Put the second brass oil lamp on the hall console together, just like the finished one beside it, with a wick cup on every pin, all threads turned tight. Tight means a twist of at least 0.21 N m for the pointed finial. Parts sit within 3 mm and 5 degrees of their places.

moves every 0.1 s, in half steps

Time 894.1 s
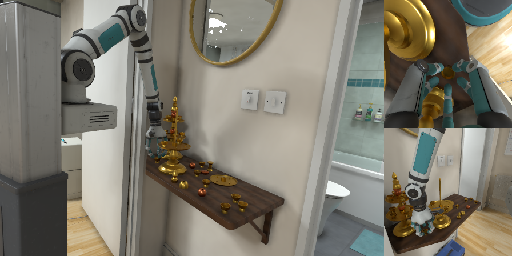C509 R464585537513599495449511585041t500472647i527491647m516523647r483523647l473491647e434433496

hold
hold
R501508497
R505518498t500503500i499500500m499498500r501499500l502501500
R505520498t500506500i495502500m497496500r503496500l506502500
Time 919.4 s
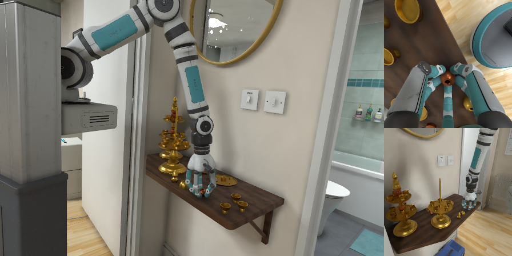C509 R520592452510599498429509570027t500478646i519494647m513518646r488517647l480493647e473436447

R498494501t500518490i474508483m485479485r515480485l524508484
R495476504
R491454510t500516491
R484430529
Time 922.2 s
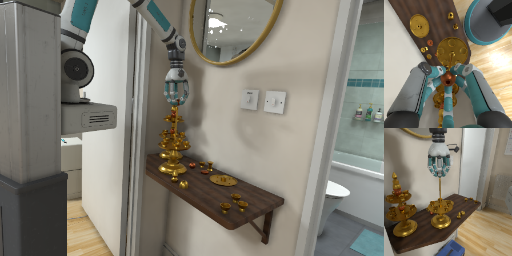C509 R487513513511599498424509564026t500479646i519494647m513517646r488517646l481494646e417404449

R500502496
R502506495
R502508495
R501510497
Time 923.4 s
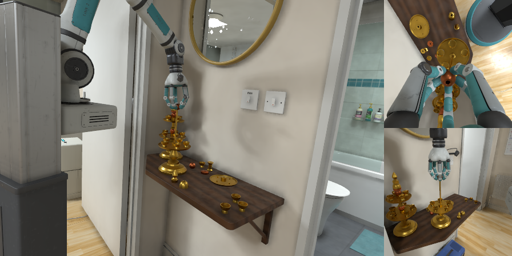C509 R487519513514599498424513564026t500479646i519494647m513517646r489517646l481494646e418405450

R497544497498500475500t501509496i483505490m493486493r507488493l512506493
R497542497497500469500t501507496i485504491m494487493r506489494l511505494
R497536497496500467500t501507497i486504492m495488494r506490495l510505494
R495532498495500469500t501506497i487504493m495490495r505491496l510505495
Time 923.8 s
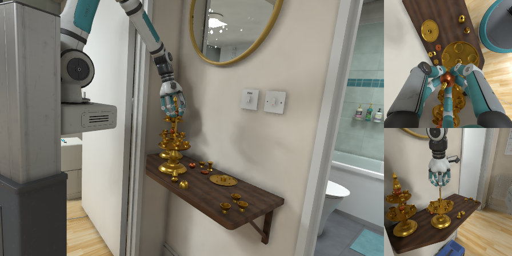C509 R487528512535593495429530563026t500479646i518495646m514514645r487517646l479494647e417405452

R496536500497500479500i489502494m494494496
R497544499499500487500i489502495m493496497r506492495
R499558498i490501496m493497498l510505495
R501568497500500500500m494497498r506493496
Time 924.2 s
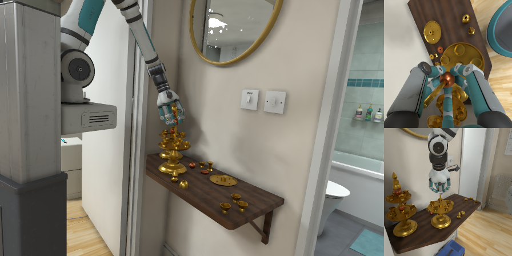C509 R486536513543590494431537563026t500479646i518495646m514514645r487517646l479493647e420407458

R501572497502500504500i490500496m494498498
R499568498502500504500r505493496
R499558498502500504500t501505498m493497497r505492496
R499544498
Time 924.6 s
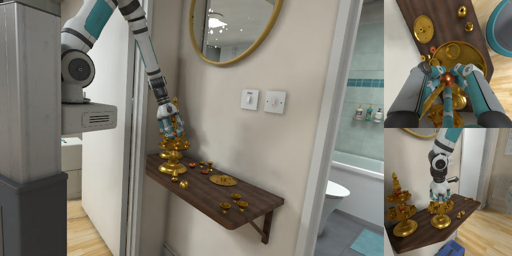C509 R487553513540591494430534563026t500479646i518495646m513515646r487517646l479493647e427412467

R499528498501500502500i491499496m493498497l510505494
R499516498
hold
hold
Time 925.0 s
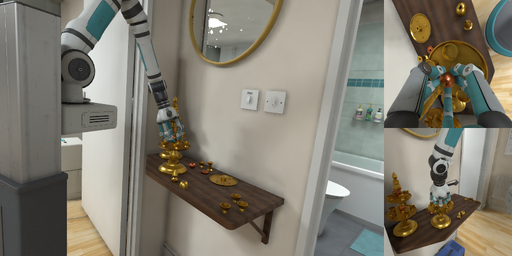C509 R487556513540592495430534563026t500479646i518495646m513515646r487517646l479493647e429413470

R499498498
hold
Rt500504498i493499497m495499498r504494497l507504496
Rt500501499i498500499m498500499r501498499l502501499
Rt500499500i501500500m500501500r500501500l499500500
hold
Rt500499500m501501500r499501500l499500500
Rt500499500i501499500
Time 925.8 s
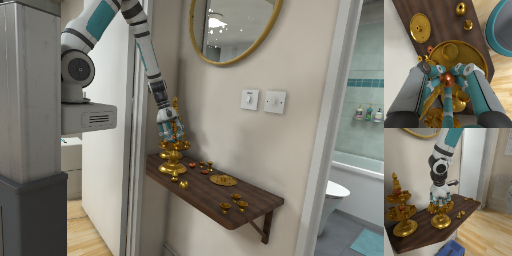C509 R487556513540592495430534563029t500477646i520495646m514517646r487519647l478492647e429413470

Rt500497500i503498500m502502500r498502500l497499500
Rt500495500i507497500m503505500r497504500l496499500
Ri508496500m503506500
Ri505498500m502505500
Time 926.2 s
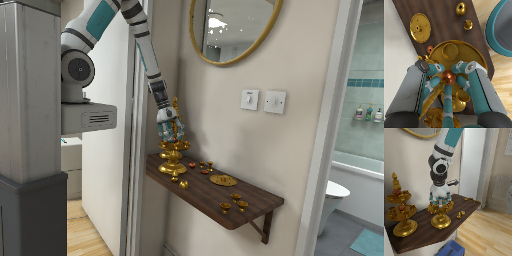C509 R486556513540592495430534563038t500473646i525492646m517521646r484522647l474491647e429413470

Ri502499500m500502501
hold
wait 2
R501496497
R499478498
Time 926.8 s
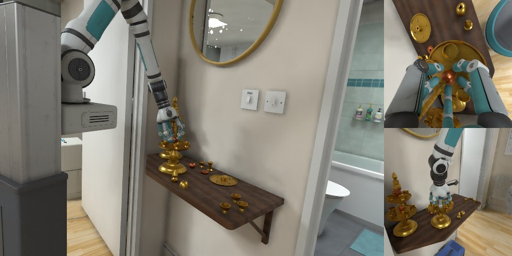C509 R487555513540592495430534563041t500472646i528491646m517523647r483523647l473491647e429413470

R492460497t500501500i499500500m499498500r501498500l501501500
R459454496503500501500i498501500m498497499r502497499l504502499
R428462490505502502500t500505498i493502497m495493496r505494497l509503496
R426482467511508506500t500501500i498500500m499500500r501500500l501500500
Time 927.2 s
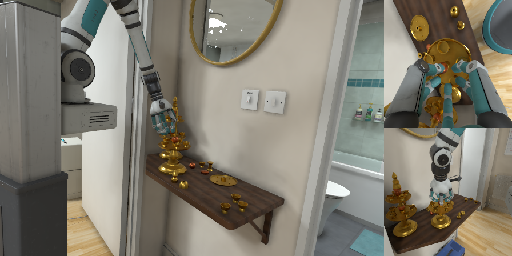C509 R476547511539592497431531565032t500475646i524492645m514519645r486519645l479493645e421408462

R449500444518512512500m501501501l498499501
R496506432522514514500m502503502
R534506433521514513500i501500501r499501501
R551506447517512510500l499500500
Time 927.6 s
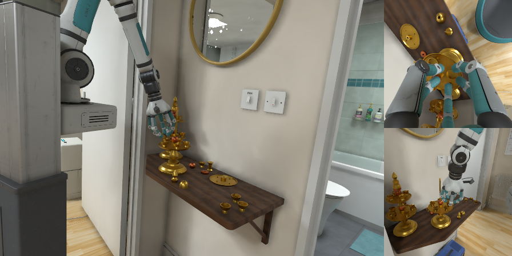C509 R477548498530595508435515575036t500474646i525492646m515521647r485522647l475492647e418405452

R550504465515508509500
R547502477510506507500
R543502483509506505500
R543502488509508505500
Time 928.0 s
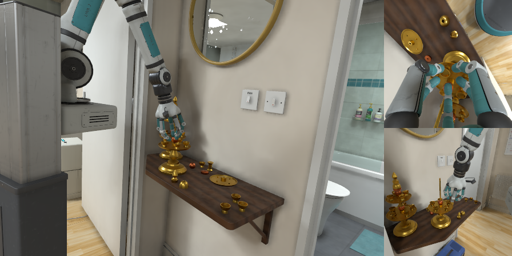C509 R487549494526596514439505579036t500474646i525492647m515521647r485522647l475492647e423406450

R546502491510508507500
R550506493510506507500
R559508500512508508500
R573514512515512509500
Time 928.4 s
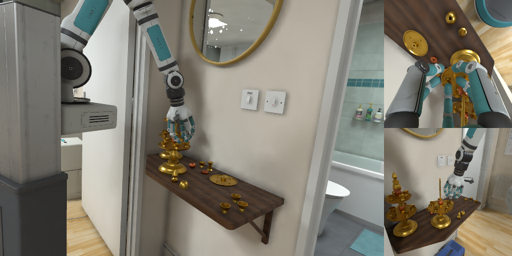C509 R498551494521596520444495583036t500474646i525492647m515521647r485522647l475492647e431408451

R586522521516514512500
R589532533516514512500
R587540543516514512500
R577548551516514512500
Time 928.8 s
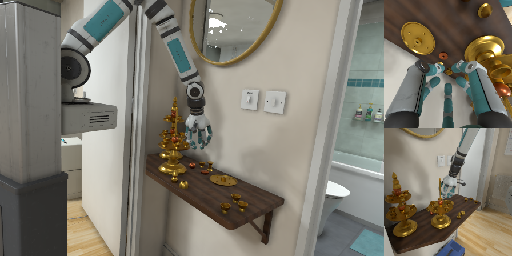C509 R515557501515595528453482586036t500474646i525492647m515521647r485522647l475492647e449418457

R569554557516514512500
R558558562515514513500
R549558561514512511500
R538554556510510509500
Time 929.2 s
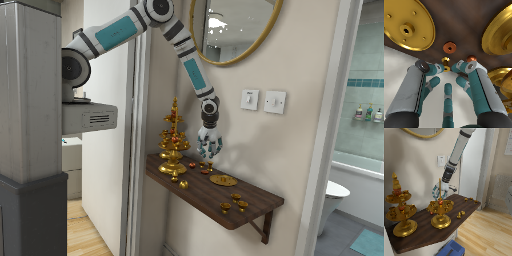C509 R528570514509593537464468588036t500474646i525492647m515521647r485522647l475492647e465433464

R526546545507508506500
R515534533505506502500
R506522519503504501500
R501510508
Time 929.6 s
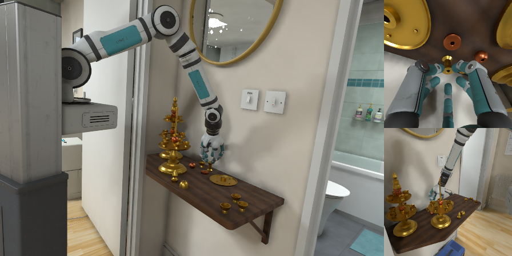C509 R532579522507592539470464588036t500474646i525492647m515521647r485522647l475492647e470442468

hold
R498498501502500499500
hold
hold
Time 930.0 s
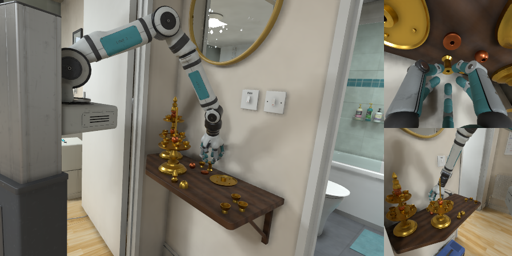C509 R532579523507591540470464588036t500474646i525492647m515521647r485522647l475492647e470442469

R498510501
R499522503
R500532504
R500532504t500501500i498501500m499499500r501498500l502500500
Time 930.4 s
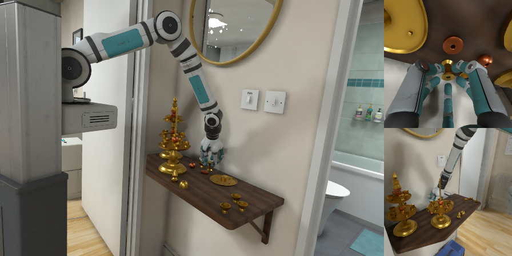C509 R533583523507591540470464588036t500474646i525492647m515521647r485522647l475492647e472446470

R500526504t500504500i495502500m497496500r503495500l505501500
R499518503
R498508501t500504501i495502500m497496500r503495500l505502500
Rt500504501i495502500m497496500r504495500l505502500
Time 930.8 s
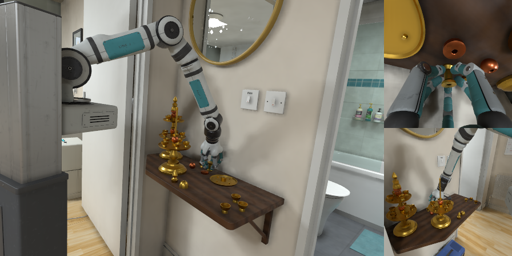C509 R533588524507591540470464588028t500478646i521494647m513518647r487517647l479493647e474449471

Rt500505500i495501500m497496500r504495500l505502500
Rt500506500i494501500m497496500r501499500l505502500
Rt500506500i494502500m497495500r500500499l506502500
Rt500505500i499500500m497495500l506502500
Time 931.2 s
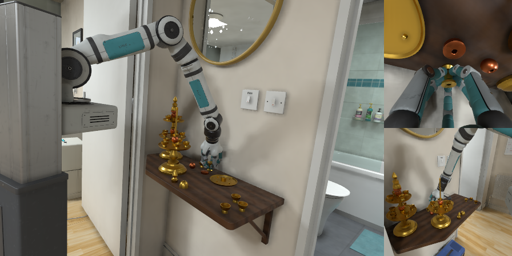C509 R533588524507591540470464588018t500484648i516495648m510513647r489515647l485495647e474449471

Rt500500499i500500499m498497499l506502499
Rt500505497i492502496m496494496r505493497l506502496
Rt500511494i483505491m491488491r510486492l513504491
Rt500512494i481505490m489487490r511486491l515505490
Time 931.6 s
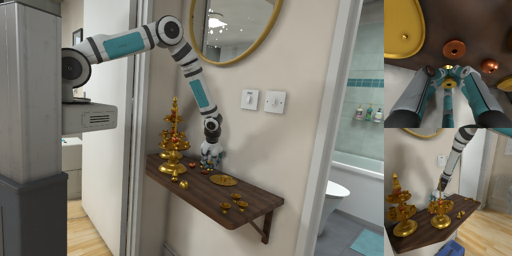C509 R533588524507591540470464588014t500485646i515496647m509512647r491512646l487496647e474449471

Rr508490493
Rl515504491
Rr507492494
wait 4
Ri483502490m491487490l516503490
hold
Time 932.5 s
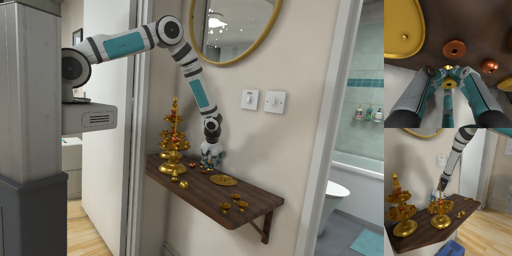C509 R533588524507591540470464588012t500486646i514496647m509512646r491511645l487496646e474449471

hold
R496478495
R489452490498500501500r507493495
R472426482496500500500t500511494i482503490m490487491l517503490
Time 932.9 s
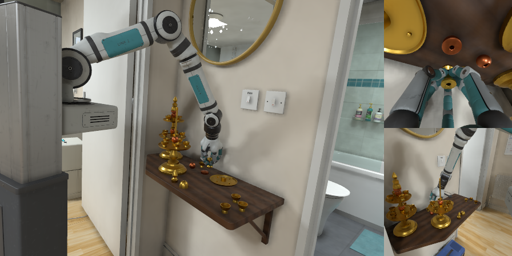C509 R532583523507592540470464588012t500486646i514496647m509511646r491511645l487496646e472445470

R455412476494500501500t500512493i481503489m489486490r508492494l518504489
R446404478494500501500t500514492i479503487m488484488r509490493l520504487
R448402481492498501500t500515491i477504485m487483486r511489491l522505485
R452400484492498501500m487483487l522505486
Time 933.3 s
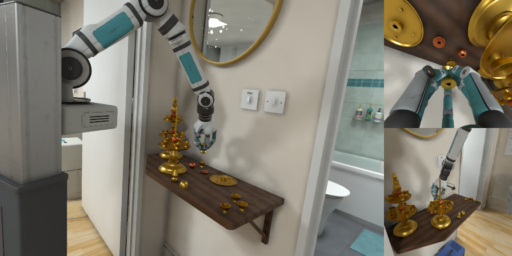C509 R521562518507594534469469590012t500486646i514496647m509511646r492511645l487495646e459428465

R452398486491500504500r510490492
R454398490491500504500
R455396492490500502500
R455396492490500502500
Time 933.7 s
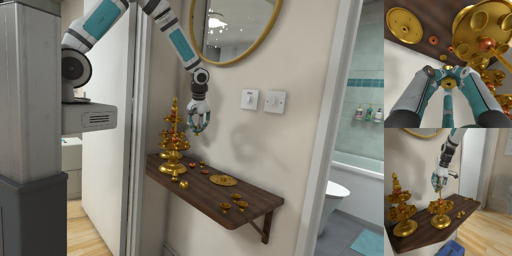C509 R511540516506596528470475592012t500486646i514496647m509511646r492511645l487495646e443415459

R452396491490500502500
R452398491491500504500
R453398492491500504500i476503485
R449404494492500501500
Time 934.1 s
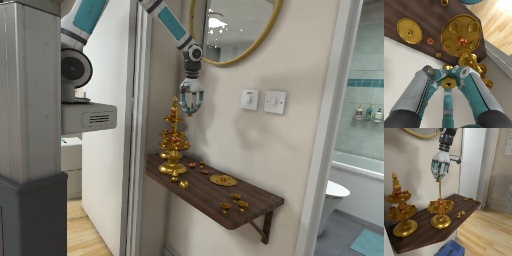C509 R502521514504597523470480593012t500486646i514496647m509511646r492511645l487495646e427407451

R443412495492498501500
R438434494493500503500
R443460495493500503500
R461490495
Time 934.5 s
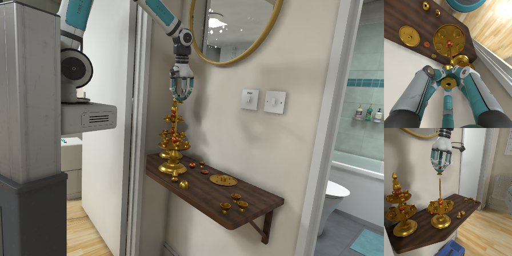C509 R489507513504598517470485594012t500486646i514496647m509511646r492511645l487495646e415404444

R479510496t501515491i476503485r509491493l522505485
R493512499
hold
R499498498
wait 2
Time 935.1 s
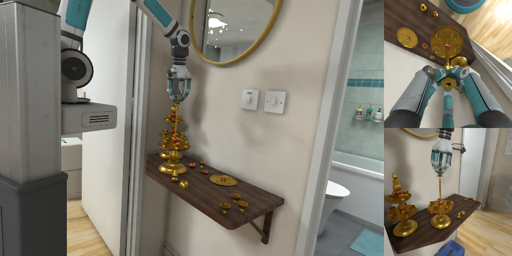C509 R487509512503599517470485594012t500486646i514496647m509511646r492511645l487495646e414403444

hold
R499500498
R499506498
R498510496t501516490i476502484r509492494l522504485
R499510498
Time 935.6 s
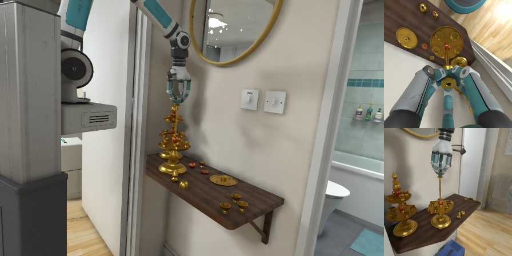C509 R487511512503599517470485594012t500486646i514496647m509511646r492511645l487495646e414404444

R499508498
R499508498
R499510498
hold
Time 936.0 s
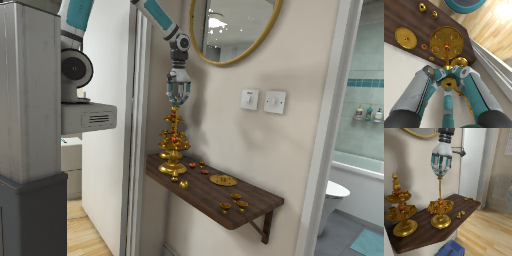C509 R487513513503599517470485594012t500486646i514496647m509511646r492511645l487495646e415404445

hold
hold
R500518496504500500500t501512493i481503488m489486490r506493495l518504489
R500540496512500501500t500505497i492500496m496494496r503497498l507502496
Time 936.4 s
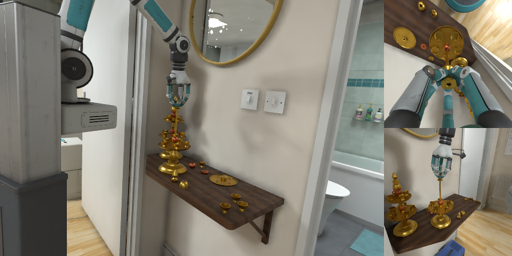C509 R487516513503598519470483594012t500486646i514496647m509511646r492511646l487495646e416404445

R499550494521500502500t500499500i500499500m501500500r500501500l499500500
R499550492529500502500
R499542492531500502500i501500500m500501500r500501500
R500536491529500500500t500500499m500501499r500500499l500499499
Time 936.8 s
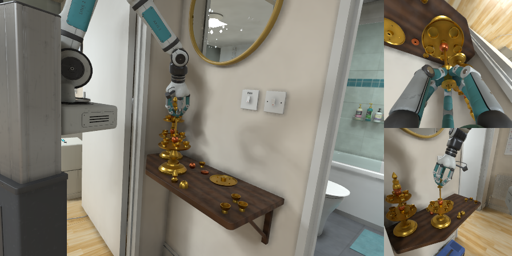C509 R487526512501593538471464589017t500485646i515495647m510512647r490514647l485495647e419404445

R499532494524498500500t500498499i502499499m501502499r500501499l499499499
R500536496518500501500i502499499
R500550496511500500500t500498500r501499498
R500562496
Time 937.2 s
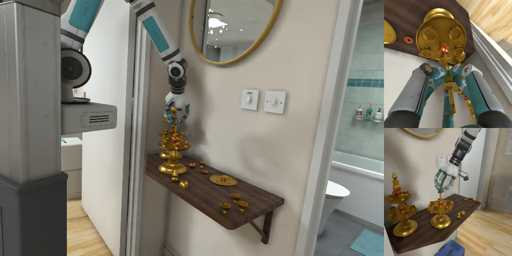C509 R487534512501588547470455584020t500483646i517495646m511514646r489516646l484494646e425406447

R498562496
R499552498
R499536498r502497498
R498522496500500500500
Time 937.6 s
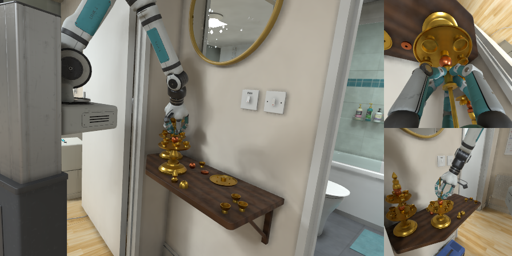C509 R487546512501588548470455584021t500482646i517495646m511514646r489515646l484494646e433409452

R498510496r503497498
hold
hold
Rt500498500i503499500m501502500r501499499l497499500
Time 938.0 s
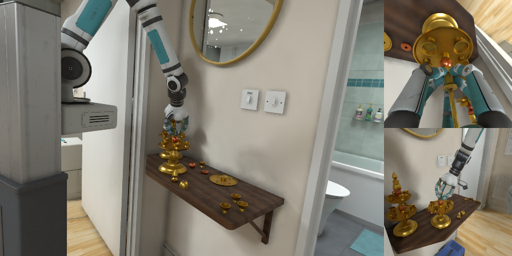C509 R487547512501588548470455584020t500482646i517495646m511514646r489515645l484494646e434410453

Rt500493501i506498501m503505501r498504500l493498501
Rt500490501i509497501m505508501r495508501l490497501
Rt500489501i511496501m507510501r492512501l489497501
Rt500492500i508497500r492511500
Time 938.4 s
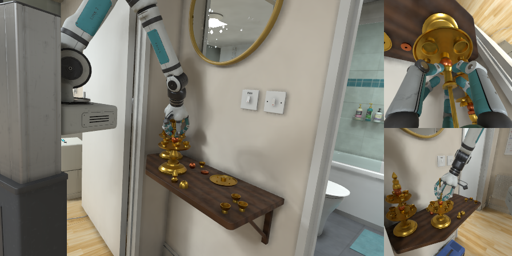C509 R487547512500588548470455584037t500473647i525492647m515521646r485522646l475492647e434410453

Rr496506500
Rm501502500r499500501l497499500
Rr501498501
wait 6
R499494498
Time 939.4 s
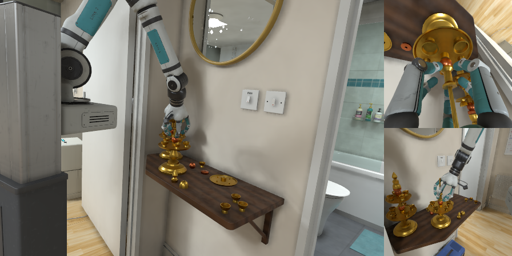C509 R487547512501588548470455584047t500468647i530490647m518525647r481526647l470490647e434410453

R499478498
R501462493
R511452471
R526458445498500501500t500502500i498501500m499498500r501498500l502501500
